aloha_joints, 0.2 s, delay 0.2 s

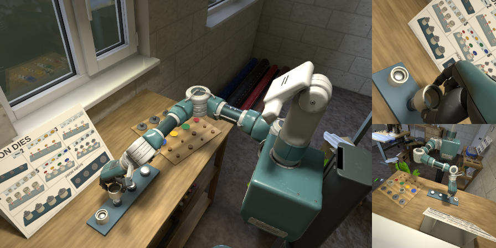R joints 87 14 -93 98 -127 71 -111, 543 137 110, 0 0 -100, 93 36 0, 27, tips 15 18 124, 15 74 125, 7 45 63, -10 43 56, -22 41 51. Torso joints 642. Base. Camera 118 525 889, 30 -70 -65, -90 -44 6
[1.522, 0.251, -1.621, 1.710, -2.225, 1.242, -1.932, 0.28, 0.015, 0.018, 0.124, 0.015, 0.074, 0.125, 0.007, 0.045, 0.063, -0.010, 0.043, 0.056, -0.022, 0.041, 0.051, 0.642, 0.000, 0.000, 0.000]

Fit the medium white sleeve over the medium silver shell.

[1.486, 0.251, -1.647, 1.698, -2.267, 1.211, -1.919, 0.12, 0.016, 0.033, 0.122, 0.017, 0.058, 0.122, 0.007, 0.045, 0.063, -0.010, 0.043, 0.056, -0.021, 0.041, 0.052, 0.642, 0.000, 0.000, 0.000]
